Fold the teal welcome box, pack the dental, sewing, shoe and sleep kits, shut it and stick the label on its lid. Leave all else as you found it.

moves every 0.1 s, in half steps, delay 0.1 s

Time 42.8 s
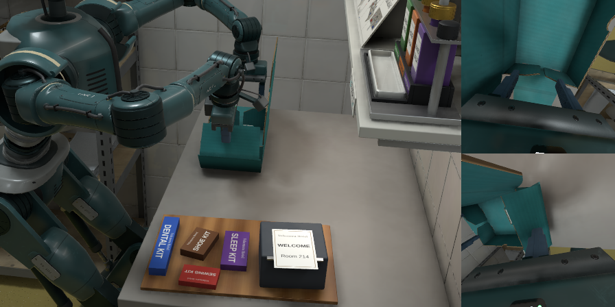C528 R503664571503597525488525404000e470610492 L516672633502600499401503514075e475608696

R508494536468500504500
R508498528468502504529
R507506525477502502500
R507514519492500501527
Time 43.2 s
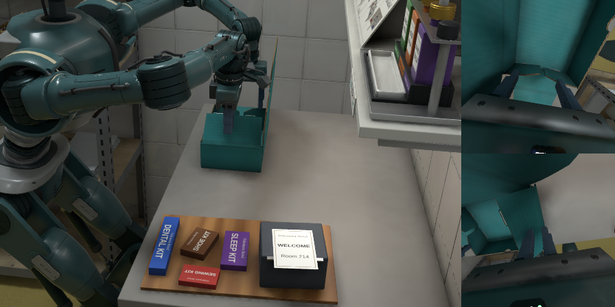C528 R504663578500600502487502401025e475603509 L516672633502600499401502514075e475608696

R504522514
R503526508500500500525
R502530504
R501530498
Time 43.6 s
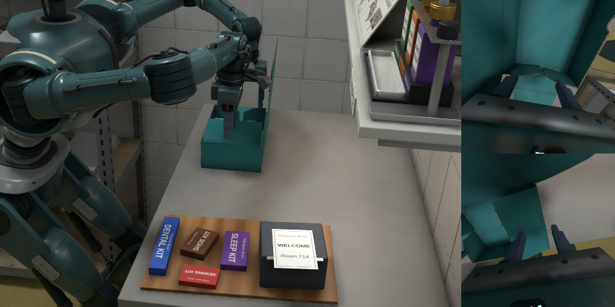C528 R504667580500600500487500401061e477606511 L516672633502600499401503514075e475608696

R501520496
hold
hold
hold
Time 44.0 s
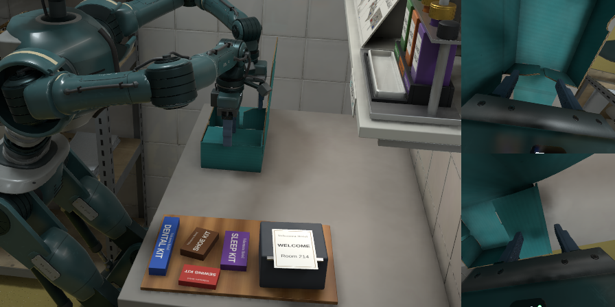C528 R504670580500600500487500401064e477607510 L516672633502600499401502514075e475608696

R504518495497500485500
R507532492495500469492
R510538495495500464500
R511536499495500464489e499488507
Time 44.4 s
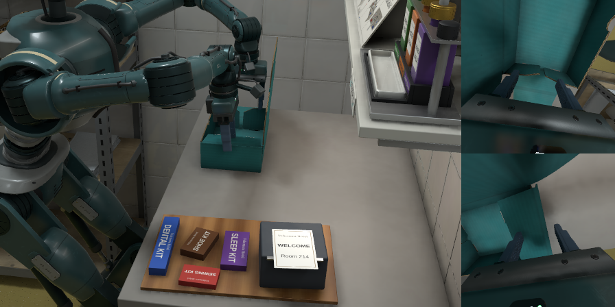C528 R505675579521598498487501401053e476606509 L516672633502600499401503514075e475608696

R514538499493500462500e501488514
R516536500493500459495e504494522
R516532500494500461500e506500524
R511528499495498464460e506500524
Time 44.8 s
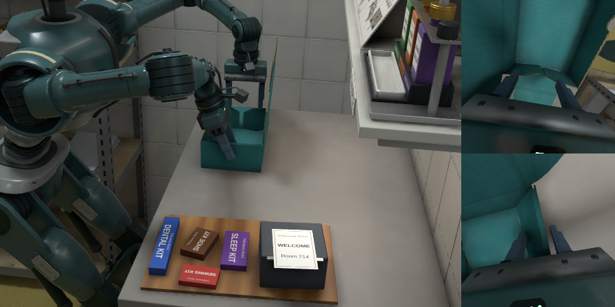C528 R507682579548587494487500401043e477604513 L516672633502600499401503514075e475608696

R507518498496498478460
R502510494498500493461
R502504491
R501506490
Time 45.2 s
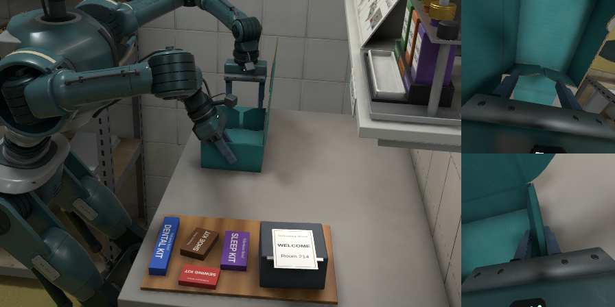C528 R508683577555583494487502401016e477605513 L516672633503600499401503514075e475608696

R501508490
R501508496
hold
R501510496
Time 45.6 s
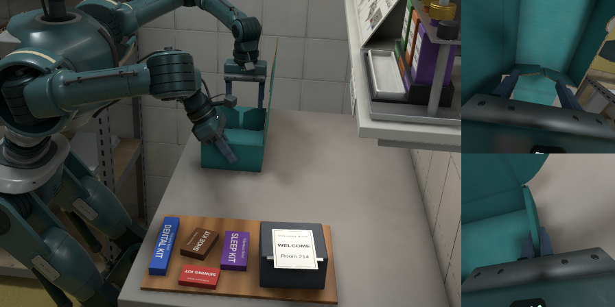C528 R508683576555583493487500401009e477604513 L516672633502600499401503514075e475608696

R501520496
R501530496
R501542496
R501550496
R501552496
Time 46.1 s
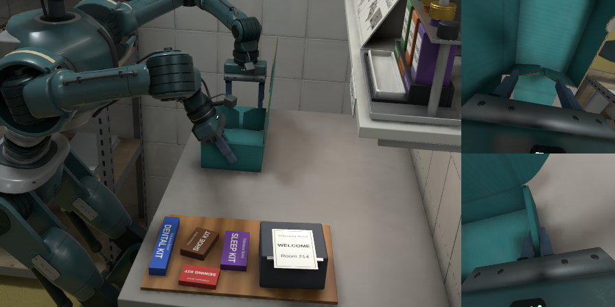C528 R508683576555583494488501401009e477605512 L516672633503600499401503514075e475608695

hold
hold
hold
R501538496 L487504515502490504500
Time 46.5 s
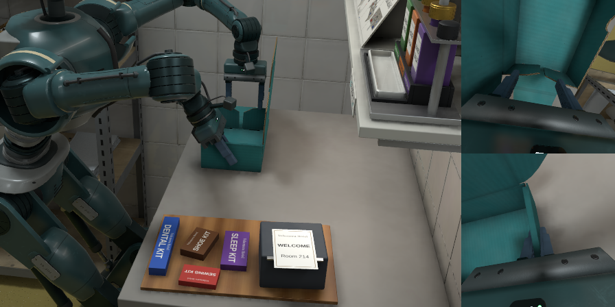C528 R508684576556583494487501401009e477606513 L516672633502600499401502514074e475608695

R501532496 L482478530500478506460
L493472547500456503460
L503480558502436501460
L509494566502426501460e461498533
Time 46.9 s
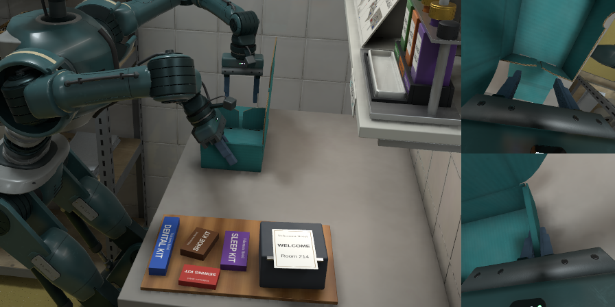C528 R508684576556583494488501401009e477606512 L513668640500600500400500491057e469608701

L511500570500424500460
L511504570500426500460
L511510570502426501465
L512514569502426501500
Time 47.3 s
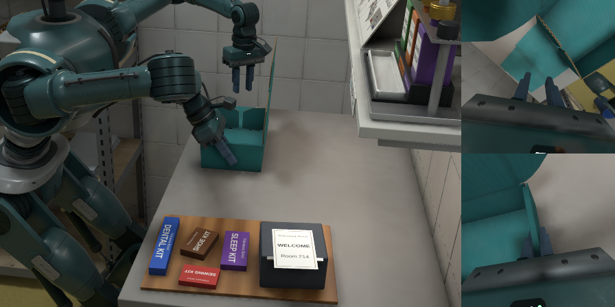C528 R508684576556583494488501401009e477606512 L515668656501600500424500435017e460610708

L510516567502426501500
L510520567502424501500
L510524564502428501500e471512518
L509540553500442500500e478510513
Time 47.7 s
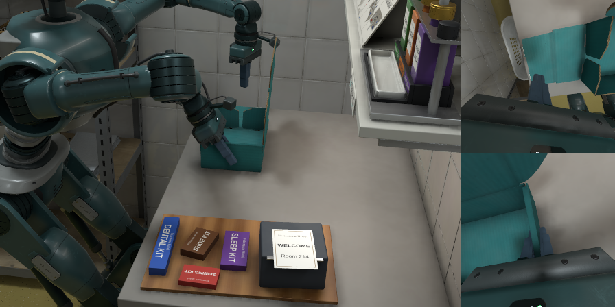C528 R508684576556583494488501401009e477606512 L516671669500600500462500407000e454614712

L507552538500460500500
L504540520502478501500
L503516505
L503504500500500500500
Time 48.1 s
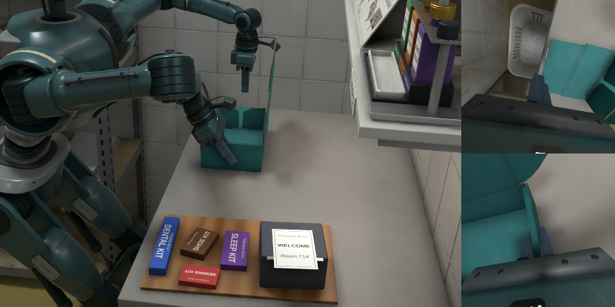C528 R508684576556583494488501401009e477606512 L517679676500600500488500401000e453616713

hold
L503508500
L500534503
L498562506
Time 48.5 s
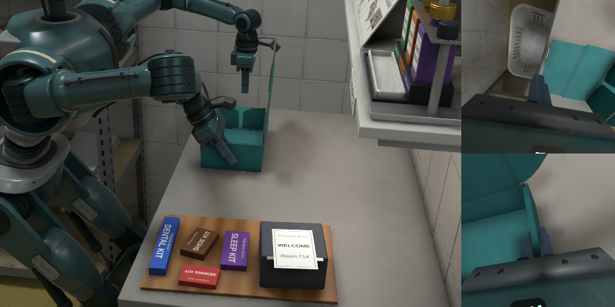C528 R508684576556583494488501401009e477606512 L517680676500600500487500401000e453616713

L496562505
L498544499500498500500
L501522487
L500508482
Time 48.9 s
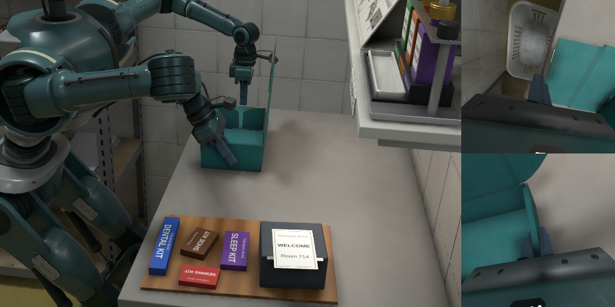C528 R508684576556583494488501401009e477606512 L516690677501600500488500401000e453618713

L500506482
L501502487496502502500
L502492491487502502500
L502482489478500504500
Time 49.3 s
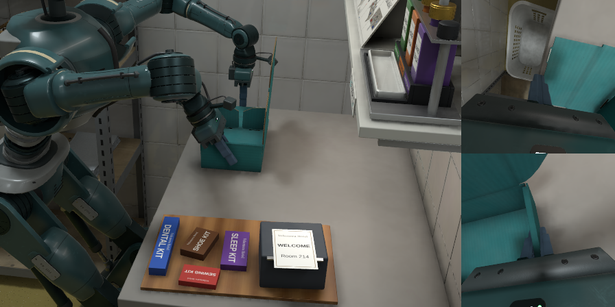C528 R508684576556583494488501401009e477606512 L516690675501600499487500401000e453618713

L503472487461500506500
L502468486444500507500
L500466482428500509500
L500468476423500510500
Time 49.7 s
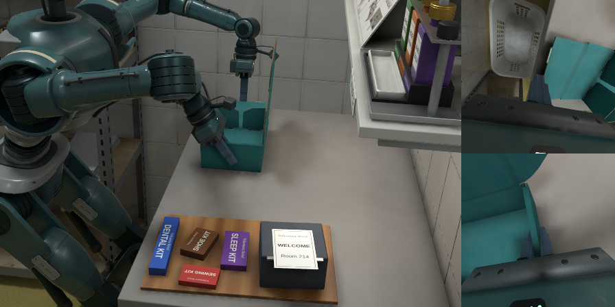C528 R508684576556583494488501401009e477606512 L515683673495593463489462408000e448621716

L501474469430500508500
L498482459445500505500
L497490445468500504500
Re505516504 L495498432e508494497
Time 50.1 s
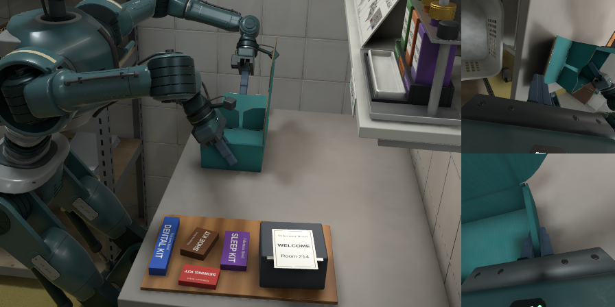C528 R508684576556583494488501401009e477606512 L515679668492573432491431428000e447623716

L498484448506500500500
L497466461518502497500
L495460454528502498500
L495460451534500498500
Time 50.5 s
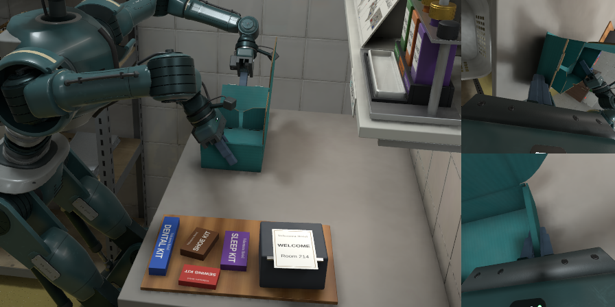C528 R508684576556583493488500401009e477606512 L514673657493579439490439421000e448620716

L493462447538500496500
L493466444538502496500
L493476441542502497500
L493482441545500497500
